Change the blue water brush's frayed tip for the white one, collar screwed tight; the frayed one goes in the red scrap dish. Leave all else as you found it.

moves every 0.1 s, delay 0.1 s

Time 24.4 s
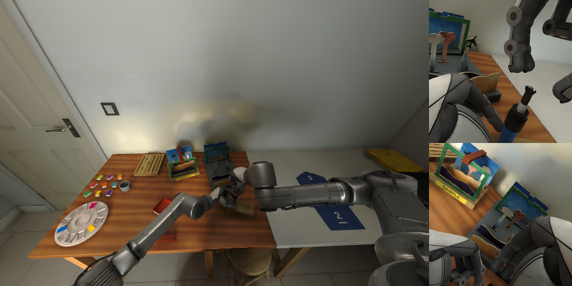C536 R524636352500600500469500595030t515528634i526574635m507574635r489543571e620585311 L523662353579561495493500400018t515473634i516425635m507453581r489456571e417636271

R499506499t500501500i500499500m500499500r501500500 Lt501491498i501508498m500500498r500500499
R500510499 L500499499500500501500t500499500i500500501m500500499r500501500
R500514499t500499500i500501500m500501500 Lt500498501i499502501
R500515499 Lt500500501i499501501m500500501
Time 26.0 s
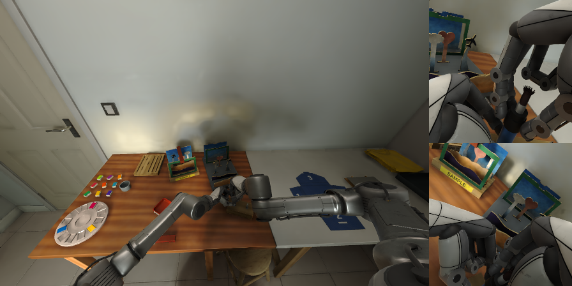C536 R524651353500600500469500595017t516534634i526568636m507566636r489543571e618593308 L523662353578562495493500400003t516463634i517435635m507453573r489456565e418636271

R500499499500483500500t503529488i497483494m499485493r500500497 Lt505460479m500500497r500499497
R500499499500469500500t503530487i497483493m499485492r500500497 Lt505460479m500500497
R500499499500457500500t503533485i496481492m499484492r500500497 Lt505460479m500500497r500499498
R500499499499449500500t504536483i496479491m499482491r500500497 Lt505460479m500499498
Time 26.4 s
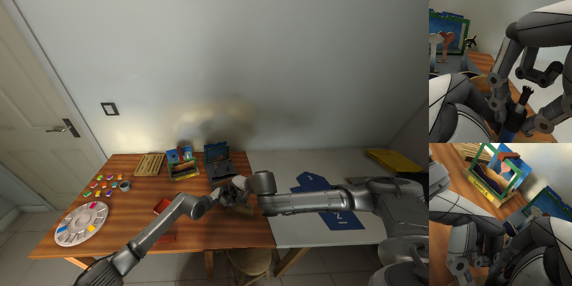C536 R524651353501600500440500580013t516537633i526566635m506565634r489543568e622587308 L523662353578562495493500400003t516463634i517435635m507453570r489455562e418636271

R500499499499447500500t504537481i496478490m499481490r500500497e495436527 Lt505460479m500499498r500498499
R500498500499454501500t504536482i497478491m500482491r500501497 Lt505460479
R500498501499463501500t503535483i498479492m501483492r500501497 Lt505460479
R501498501500469500500t503533484m501484492r500501497 Lt505460479
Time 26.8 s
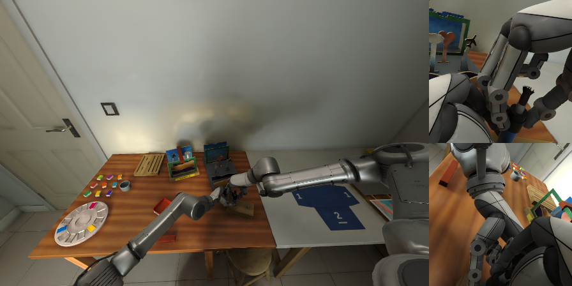C536 R524651353500600500402500518013t516537633i525566635m507565635r489544564e619559319 L523662353578562495493500400003t516463634i517436635m507452567r489453560e418636271

R501499500500470499500t502532485i497480492m498484492r500501497e476475522 Lt505460479
R500499499500466499500t502528488i497483494m498485493e485507512 Lt505460479
R499498498499462499500t501525490i497484494m499487493r500501499e488528508 Lt505461479
R499499498499457500500t501522491i497485494m500488494r500502499 Lt505461479
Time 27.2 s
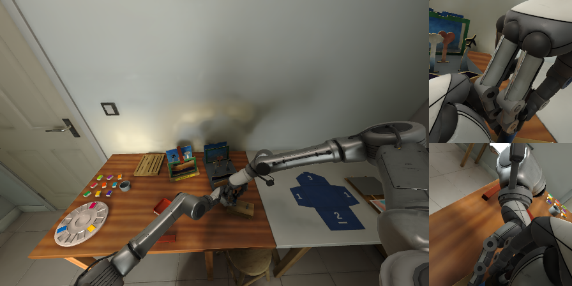C536 R524651353500600501403500478012t516537633i526566636m506565635r489545561e614554324 L523662353578562495493500400003t516463633i517435635m507452567r489453560e418636271

R499499499499450499500t500521492i497486495m500489495 Lt505460479
R498499499499444499500t500522492 Lt505460479
R497498499499442499500t501525490i497485494m499488494e452512526 Lt505460479
R498499499500442499500t501526489 Lt505460479
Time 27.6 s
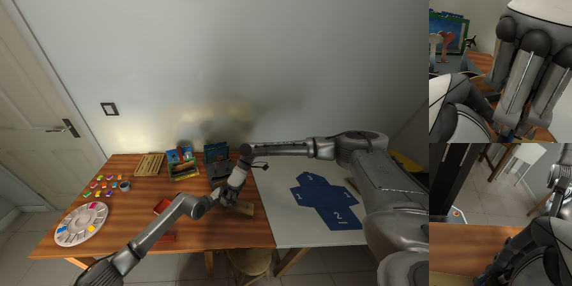C536 R524651353498600500450499413013t516536633i526566635m507564635r489547560e599564333 L523662353578562495493500400003t516463633i517435635m507452567r489453560e418636270

R499499499500446498500t501528489i497484494m499487494e454504520 Lt504460479
R499499499500452498500t501518493i498489496m500492496 Lt504461479
R499498499501464498500t500504499i500498500m501498500 Lt504460479
R500499499501479498500t500499500i500501500m501501500 Lt504461479
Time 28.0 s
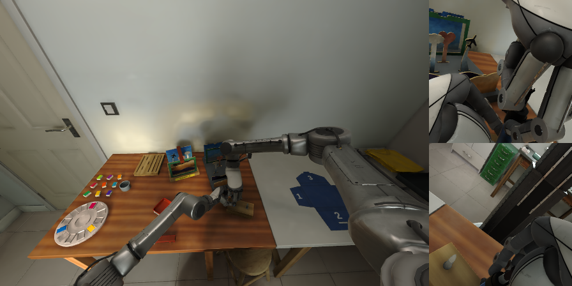C536 R524651353499600499515500401013t516536633i526566635m506564635r489547560e585565339 L523662353578562495493500400003t516463633i517435635m507452567r489453560e418636270

R501499499501498499500m500501500 Lt504461479
R501499499500516499500t500500499i500501500m500501500 Lt504461479
R501499499500533500500t500500499i500501500m500501500e518498494 Lt504461480
R501499499500545500500t500497500i500504500m500504500 Lt504461480
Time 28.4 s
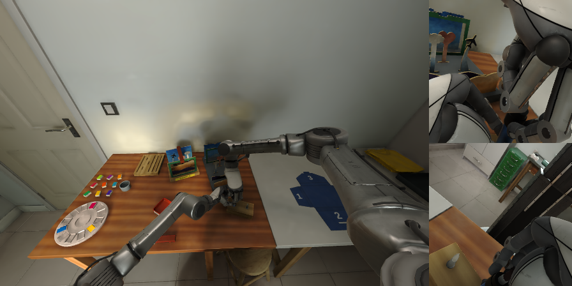C536 R524651353500600500498500400018t516533633i526568636m506567635r489547560e588565338 L523662353578562495493500400003t516463633i517435635m507452567r489453560e418636270

R501499499500553500500t499496500i500505499m500504499 Lt504461479i509541476
R501499498500557500500i500503500e542497480 Lt504461479
R501499498500559500500t500499500m500502500r500498504 Lt504461479
R501499498500557501500t500500501r500497507 Lt504461480
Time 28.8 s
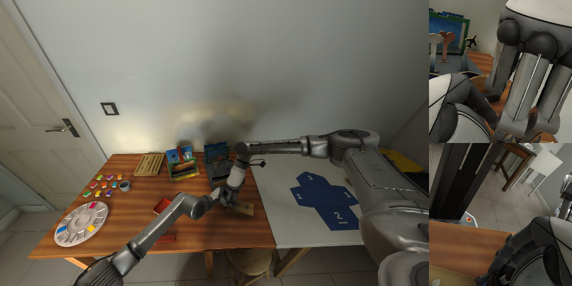C536 R524651353501600500428501431025t515530633i526572635m506571634r489546561e604562330 L523662353578562495493500400003t516463633i517435635m507452567r489453560e417636270

R501499498501552501500t500500501i499500500r500497507e534487478 Lt504461480
R500499499501547501500t500499501m501501501r500499506 Lt504461479
R499499498501543501500r500500504 Lt504461479
R498499496500539501500r500500503e524515478 Lt504461479
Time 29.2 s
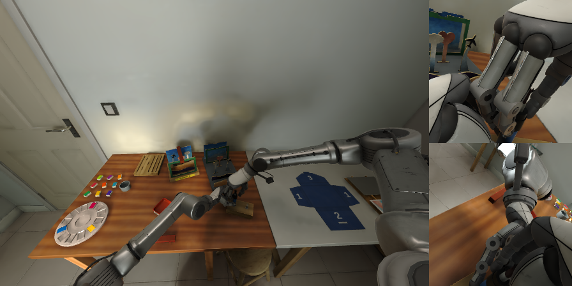C536 R525651354502600500400502492027t515529634i525572635m507572636r489544570e616557322 L523662353578562495493500400003t516462633i517435635m507452567r489453560e417636271

R497498495501537502500e527543469 Lt504461480
R499499496501541501500e525558464 Lt504461480
R500499497501548501500 Lt504461480
R499499498502553500500 Lt504461480
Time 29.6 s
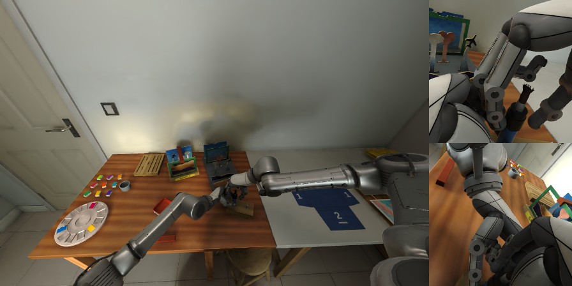C536 R524651353501600498409502541027t515529634i525572635m507572636r489543571e623570313 L523662353578562495493500400003t516463633i517435635m507452567r489453560e417636271

R498499499502553500500 Lt504461480
R498498500502547501500t501503500i500497500m500496500 Lt504461480
R498498499502535500500t501505500i500495500m500494500 Lt504461480
R499499499502523499500t501505500i500495500m500494500 Lt504461480
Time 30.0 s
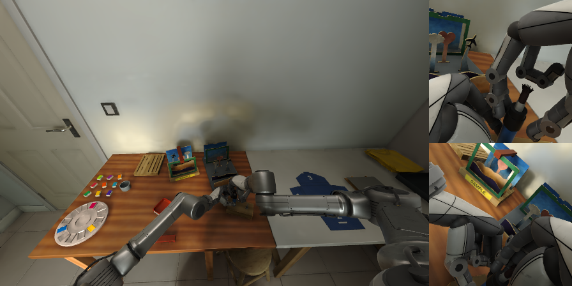C536 R524651353500600499459501591022t515532634i525570635m507569636r489543571e620597304 L523662353578562495493500400003t516463633i517435635m507452567r489453560e418636271

R499499499501511499500t501504500i500495500m500499499 Lt503461480
R499499499501501500500t500507498i500497499m499496498 Lt503461480
R500499499500490500500t502519493i499492497m499490495r500500497 Lt503461480
R500499499500479500500t502522492i498490496m499488495e513477502 Lt503461480
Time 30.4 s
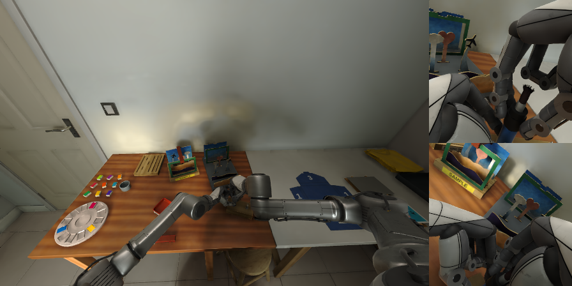C536 R524651353500600500466500594016t516535634i526567635m507567635r489543571e618600304 L523662353578562495493500400003t516463633i517435635m507452567r489453560e418636271

R500499499500465500500t502521492i498489496r500500497 Lt503461480
R500499499500454500500t502525490i498487495m499486494r500500497 Lt503461480
R500499499500448500500t502528487i498485494m500485493r500500497 Lt503461480
R500498500500447501500t503529487m500484493r500501497 Lt503461480
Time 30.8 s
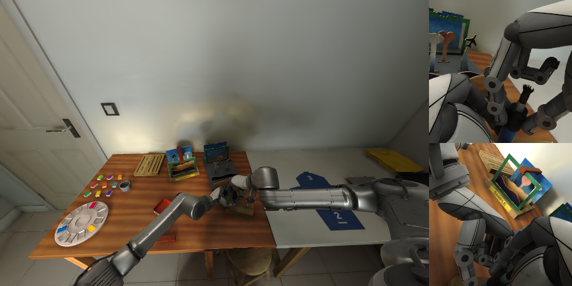C536 R524651353501600500423501564013t516537633i526566635m506566635r489544566e624587306 L523662353578562495493500400003t516463633i517435635m507452567r489453560e417636271

R500498501499453501500t502528487m500485493r500501497 Lt503461480
R500497501499459501500t502528488i497487495r500501497 Lt503461480
R501498501500461500500t502526489m499486493r500501497 Lt503461480
R500498500500459500500t501524490i497488496m499486494e475492523 Lt503461480
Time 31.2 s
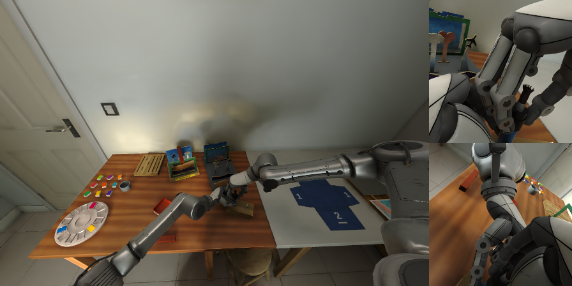C536 R524651353500600500400500504012t516537633i526566634m507566635r489545563e620563317 L523662353578562495493500400003t516463633i517435635m507452567r489453560e418636271

R499497499499457500500t501523491i497488496m500487495r500501498 Lt503461480
R498498498499453500500t501522491r500501499 Lt503462480
R497498499499447500500t501522492i498488496m500488495 Lt503461480
R497498499499443499500t501521492i498489496 Lt503461480
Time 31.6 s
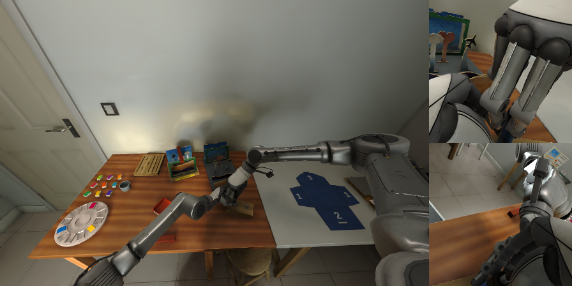C536 R524651353499600501417500444013t516537633i526566635m507566635r489546560e611563325 L523662353578562495493500400003t516463633i517435635m507452567r489453560e417636271

R497498499500441499500t500520492e450510527 Lt503461480
R498498499500443499500t500520493i498490497m499489495 Lt503461480
R498498499500447499500t500520493 Lt503461480
R498498499500456498500t500510497i499495499m500494498e462501515 Lt503461480
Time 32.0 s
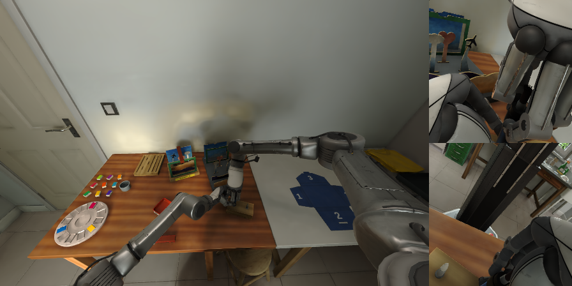C536 R524651353498600500483500401013t516537633i526566635m506566635r489546560e594567335 L523662353578562495493500400003t516462633i517435635m507452567r489453560e418636270

R498498498500467498500t500501500i500501500m501500500 Lt503461480
Rt500500499m501501500 Lt503461480
R500499499500503499500t500500499m500501500 Lt503461480
R501499499500522500500i500501500m500501500 Lt503461480
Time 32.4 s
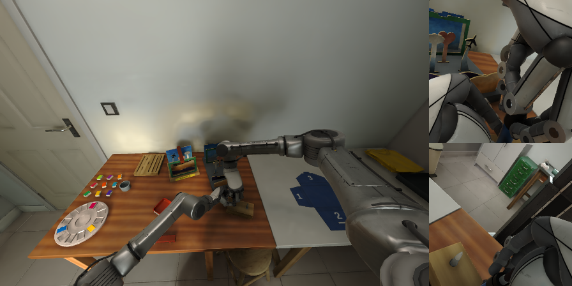C536 R524650353500600500520500402017t516534633i526567635m507567635r489546560e584567339 L523662353578562495493500400003t516462633i517435635m507452567r489453560e418636270

R501499499500537500500t500500499m500501500 Lt503461480
R501499499500548500500t500497500i500504500m500504500e532499487 Lt502461480
R501499498500554500500m500503500 Lt502461480
R501498498500557500500i500502500e544493478 Lt502461480
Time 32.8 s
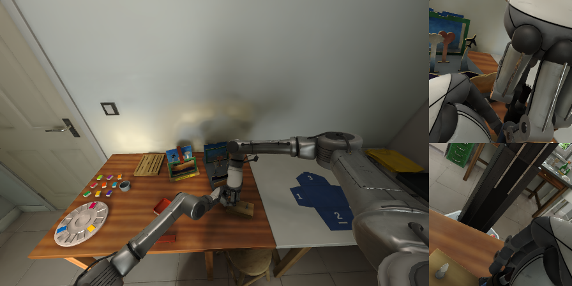C536 R524651353501600500456500410023t516532633i526570635m507571635r489546560e597567333 L523662353578562495493500400003t516462633i517435635m507452567r489453560e418636270

R501499498501559501500t500498501m500501500r500498505 Lt502461480
R500498498500547502500i499500500r500497507 Lt502461480
R499498498500524502500i499501500m500501500r500498507 Lt502461480
Rr500499506 Lt502461480
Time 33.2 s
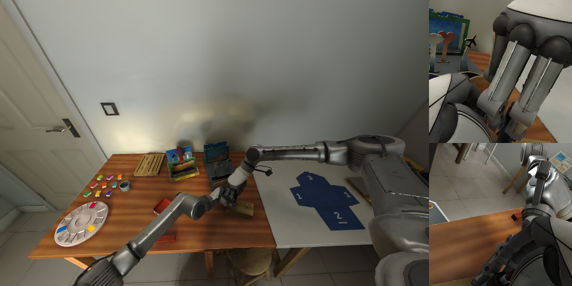C536 R524650353500600500413500451025t515530634i526571635m507572635r489544566e610564326 L523662353578562495493500400003t516462633i517435635m507452567r489453560e417636271

R498499499t500499500 Lt502462480
Lt502462480
R500499498500510500500e505495497 Lt502461480
R501500498501528499500 Lt502461480
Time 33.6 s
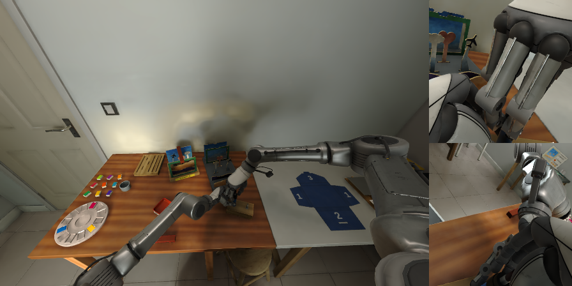C536 R524651353500600500410500457027t515529634i525572635m507572635r489543571e612563324 L523662353578562495493500400003t516462633i517435635m507452567r489453560e418636270

R501500499501541499500r500500501 Lt502462480i509542475
R500499497500544501500e524507478 Lt502462480
R498498495500542502500e525535470 Lt502462480
R498499495501543501500e523555464 Lt502462480
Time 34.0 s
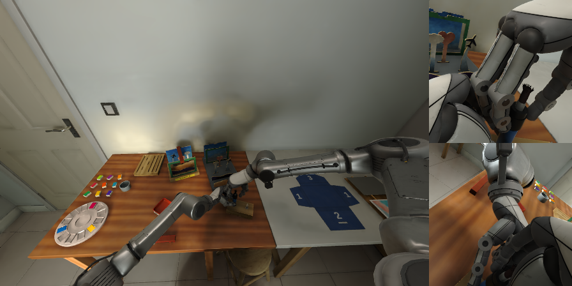C536 R524651353501600499401501514027t515529634i525572635m507572635r489543572e622566316 L523662353578562495493500400003t516462633i517435635m507452567r489453560e418636271

R498500497501548500500e514563465 Lt502462480
R498499499501553500500 Lt502462480
R498499499502554501500 Lt502462480
R499498499502549500500t500501501m500498500 Lt502462480
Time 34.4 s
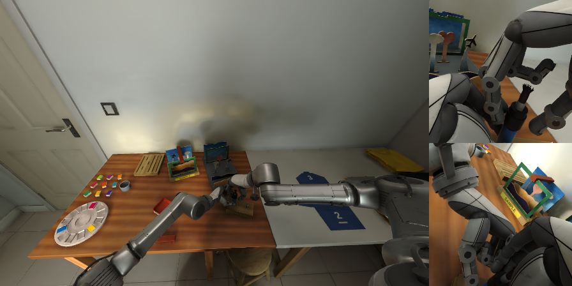C536 R524650353501600498427502569027t515529634i525572635m507572635r489543572e624584306 L522662353578562495493500400003t516462633i517435635m507452567r489453560e417636271

R499499499502538500500t501504501i500497501m500495500 Lt502462480
R499499500501526499500m500495500 Lt501462480
R499500499501513499500t501506500i500495500m500495500 Lt501462480
Rt500503499i500498499m500499499 Lt501462480
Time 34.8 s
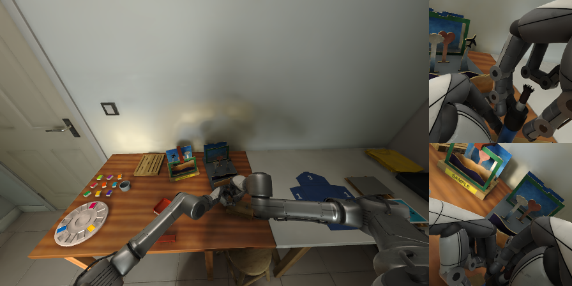C536 R524650353500600499467500595020t516533635i525569636m507568636r489543572e618602302 L523662353578562495493500400003t516463633i517435635m507452567r489453560e418636271

Rt501510497i499495498m500495498r500501498 Lt501462480
Rt501516494i499493497m499492496r500500497 Lt501462480
R499499499500498500500t502521492i499490497m499489495r500500497 Lt501462480
R499499499500491500500t501518494m499491496r500500497 Lt501462480
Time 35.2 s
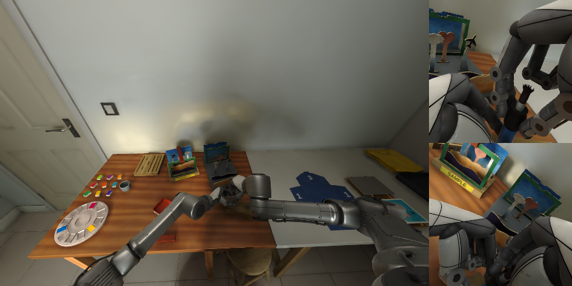C536 R524651353500600500468500595015t516537634i525567635m506567635r489543569e617603302 L523662353578562495493500400003t516463633i517435635m507452567r489453560e418636271

R500498499500482500500t501516495r500500497 Lt501462480
R500498499500468500500t501515495m500492497r500500497e518465505 L500499499t501462481
R500499499500457500500t501516495r500501497 Lt501462480
R500499499500449500500t501518494m500491497r500501497 Lt501462480
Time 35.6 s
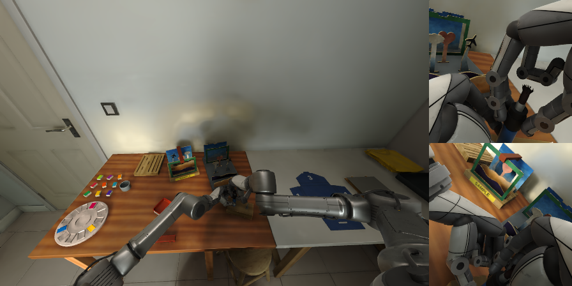C536 R524651353501600500439500579014t516537633i526567635m506566635r489544565e621596302 L523662353578562495493500400003t516463633i517435635m507452567r489453560e417636271

R500499499499446500500t501517494m500492497r500501497 Lt501461480
R500498501499450501500t501517494r500501497 Lt501461480
R501498502499455501500t500517494 Lt501461480i508541476
R501498501500456501500t500517494r500501498 Lt501461480
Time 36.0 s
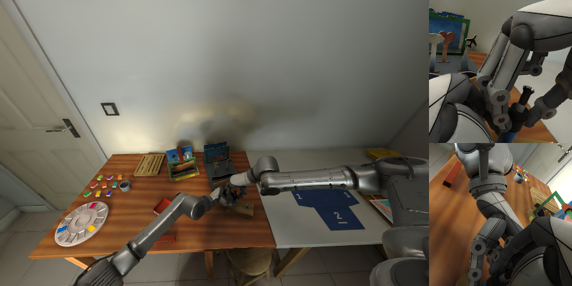C536 R524651353501600500402501519013t516537634i526567635m506566635r489545562e623573312 L523662353578562495493500400003t516463633i517435635m507452567r489453560e417636271

R500498500500455500500t500516494r500501499 Lt501461480
R499498499499453500500t500516494 Lt501461480i508541475
R498498499499449499500t500516495r500501500 Lt501461480
R497498499499445499500t500516495i498491497 Lt501461480
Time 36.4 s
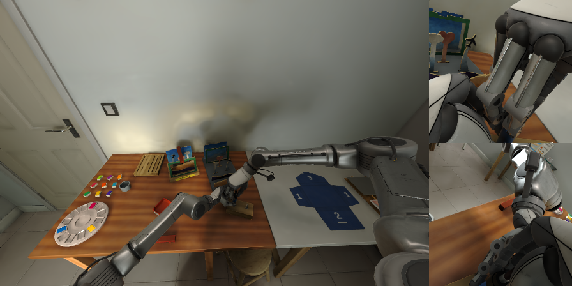C536 R524651353500600501415500447013t516537633i526567635m506566635r489546560e611565325 L523662353578562495493500400003t516463633i517435635m507452567r489453560e418636271

R497498499499442499500t500516495e451511529 Lt501461480
R498498499499441499500t500516494 Lt501461480
R498498499499444499500t500516494 Lt501461480
R498498499500449498500t500514495i499492497m500494497e456501519 Lt501461480
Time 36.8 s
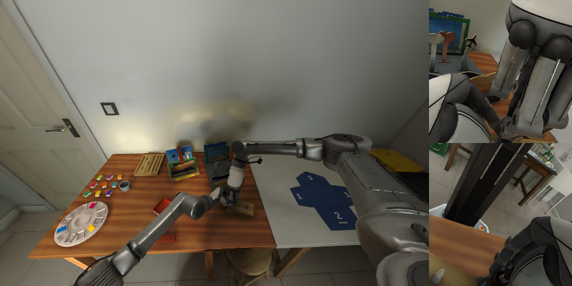C536 R524650353499600500470500404014t516537634i526567635m506566635r489547560e598568333 L523662353578562495493500400003t516463633i517435635m507452567r489453560e418636270

R499498499500459498500t500506498i499497499m500497499 Lt501461480
R499498498500471499500t500500501i500501500m500501500 Lt501461480
R499499498500490499500t500499500 Lt501461480
R500499499500508499500i500501500 Lt501461480
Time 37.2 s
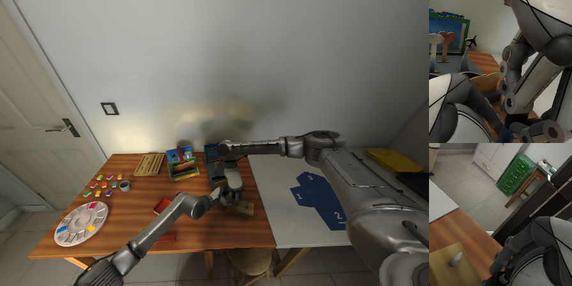C536 R524650353499600500521500402017t516535634i526568635m506567635r489547560e585568338 L523662353578562495493500400003t516463633i517435635m507452567r489453560e418636271

R501499499500527499500t500500499i500501500m500501500 Lt501461480
R501499499500541500500t500498500i500502500m500502500e526500490 Lt501461480
R501499499500550500500t500497500i500503500m500503500 Lt501461480
R501499499500556500500i500502500 Lt501461480
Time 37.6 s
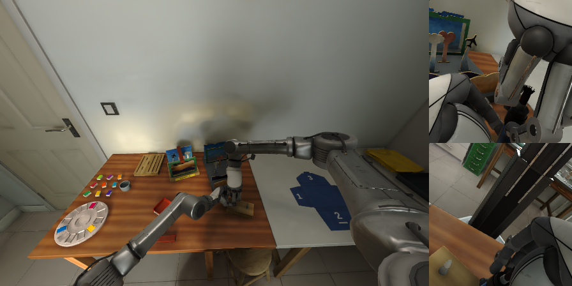C536 R524650353500600500479500402020t516534634i526570635m506569635r489547560e591568336 L523662353578562495493500400003t516463633i517435635m507452567r489453560e418636270

R501499498500558501500t500498500r500499502e545495476 Lt501461480
R501498498501558501500t500498500r500498506 Lt501461480
R501499498501555501500m501501500r500497507 Lt501461480
R500499498501551501500r500498507e531489478 Lt501461480
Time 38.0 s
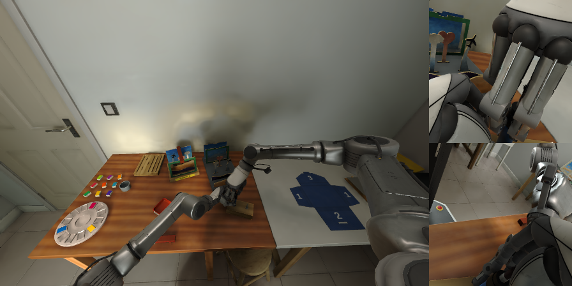C536 R524651354501600500410501456025t515530634i526571635m506571635r489544566e612565324 L523662353578562495493500400003t516463633i517435635m507452567r489453560e417636271

R500499498500548501500t500499500r500499505 Lt501461480
R498498497500545501500e526515474 Lt501461480
R497499495501543502500e525544466 Lt501461480
R498499495501546501500e520560462 Lt501461480
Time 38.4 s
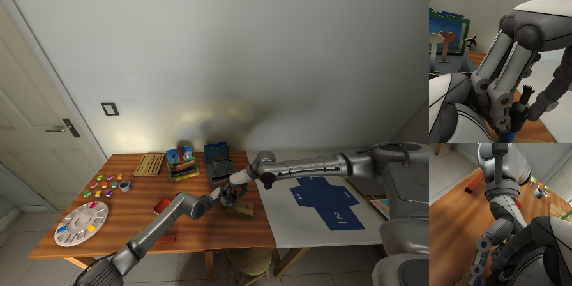C536 R524651353502600499402502519026t515530634i526572635m507572635r489543571e623570314 L523662353578562495493500400003t516463633i517436635m507452567r489453560e418636271

R499499497501551501500e509564465 Lt501461480
R499499499502554501500 Lt501461480
R498499499502553500500 Lt501461480
R498498499502544500500t500502500i500498500m500497500r500500501 Lt501461480
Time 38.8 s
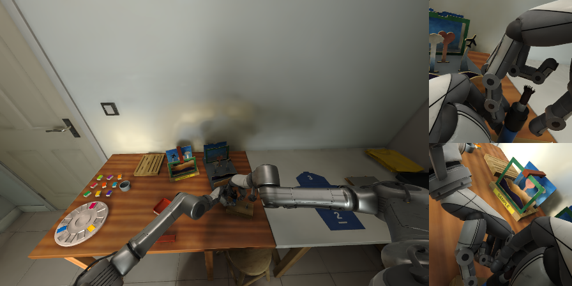C536 R524650353500600499433501574026t515530634i526572635m507572635r489543571e624589304 L522662353578562495493500400003t516463633i517436635m507452567r489453560e417636271

R498498499502532500500t500503500i500496500m500495500 Lt501461480
R499499499501520499500m500495500 Lt501461480
Rt500503500i500496500m500496500 Lt501461480
R499499499501498499500i500496500 Lt501461480
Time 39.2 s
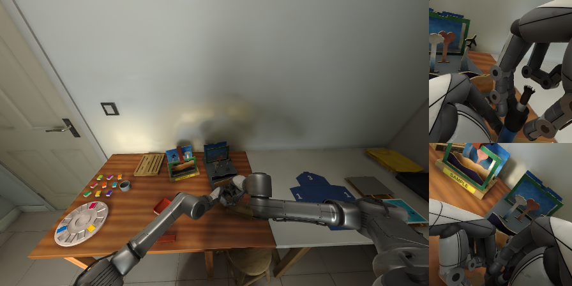C536 R524650353500600499468501595019t516533634i526568635m507567635r489543572e617605301 L523662353578562495493500400003t516463633i517436635m507452567r489453560e418636271

R499499499501488500500t500503501m499500500 Lt501461480
R500499499500476500500t500501500i499499500m500498499e516473504 Lt501461480
R500499499500463500500t501509498i499496499m500495498r500500498 Lt501461480
R501500499500453500500t501516494i498492497m500491496r500500497 Lt501461480
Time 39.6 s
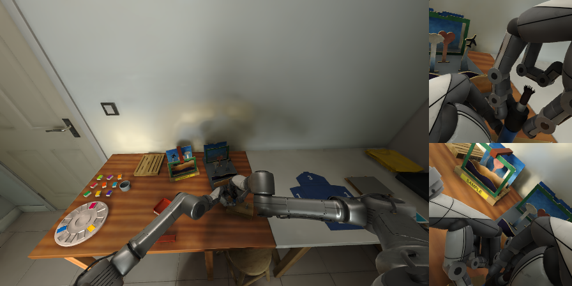C536 R524650353501600500447500585017t516534634i526567636m507566635r489543572e620600302 L523662353578562495493500400003t516463633i517436635m507452567r489453560e418636271

R500500499499447500500t501518494i499491497r500500497 Lt501461480
R500498500499447501500t501518494i499490497m499490497r500500497 Lt501461480
R501498501499451501500t501518494r500500497 Lt501461480
R501498501500454501500t501518494r500500497 Lt501461480
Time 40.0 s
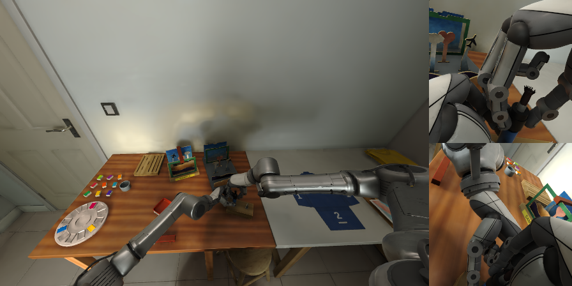C536 R524651353501600500404501528013t516535634i526565635m506565635r489544567e624577310 L523662353578562495493500400003t516463633i517436635m507452567r489453560e417636271

R501498501500455500500t501518494m500491496r500501497 Lt501461480
R500498499499453500500t501517494r500501497 Lt501461480
R498498499499449500500t501517494r500501497 Lt501462480
R498498499499445500500t501516495r500501497 Lt501461480
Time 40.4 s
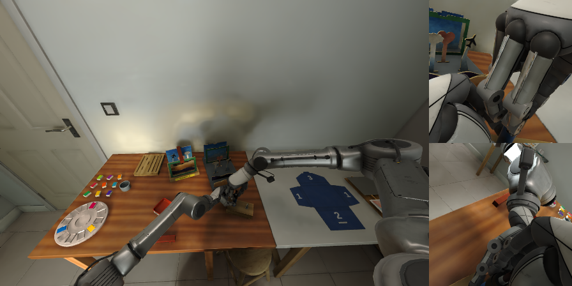C536 R524650353500600501407500463013t516536634i526565635m507564635r489545563e616565321 L523662353578562495493500400003t516463633i517435635m507452567r489453560e418636271

R498498499499442499500t501516495 Lt501461480
R497498499499441499500t501516495i498491497m500492497r500501498e448509529 Lt501461480
R497499499499443499500t501515495i498492497r500501499 Lt501462480
R498499499500447498500t501515495e454501521 Lt501461480
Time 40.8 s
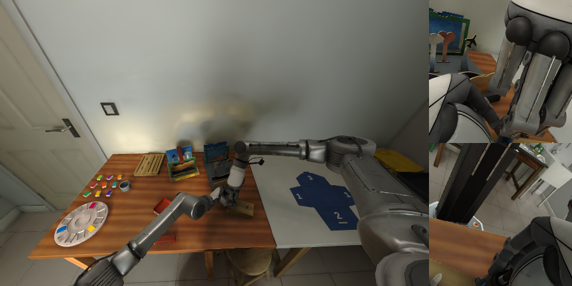C536 R524650353498600500472500404014t516535634i526565635m507565635r489546560e595570334 L523662353578562495493500400003t516463633i517435635m507452567r489453560e418636270

R499499499501454498500t500508498i499496499m500496498 Lt501461480
R499498499500466499500t500501500i500499500m500499500 Lt501462480
R499499499500482499500t500499500i501500500m499500500r500499500 Lt501462480
R500499499500502499500i500501500m500501500 Lt501462480
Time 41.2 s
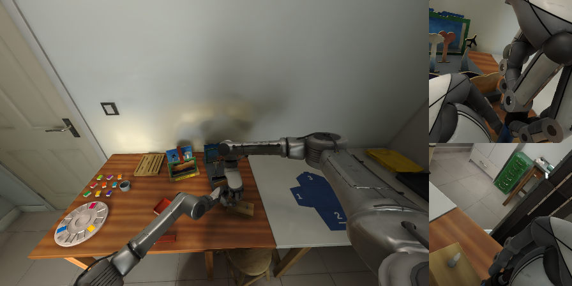C536 R524650353499600500520500402016t516534634i526566636m507566636r489546560e586569338 L523662353578562495493500400003t516463633i517435635m507452567r489453560e418636271

R500499499500520499500t500499500 Lt501462481i508542475
R501499499500536500500i500501500m500501500e521500492 Lt501462481
R501499499500547500500t499496500i500504500m500504500 Lt501462481
R501499498500554500500t499496500i500505500m500506499r500499505 Lt501462481
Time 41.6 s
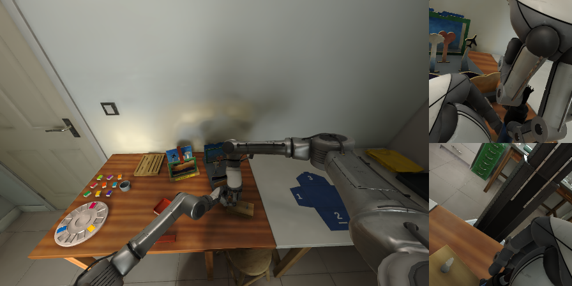C536 R524650353500600500477500403020t516532634i526568635m507569636r489545560e593570335 L523662353578562495493500400003t516463633i518435635m507452567r489453560e418636270

R501499498500557500500r500498508e545495477 Lt501462481
R501499498500559501500t500499500m500502500r500499508 Lt501462481
R501499498500558501500i499500500r500500505 Lt501462481
R501499499501554501500m500499500r500500503 Lt501462481
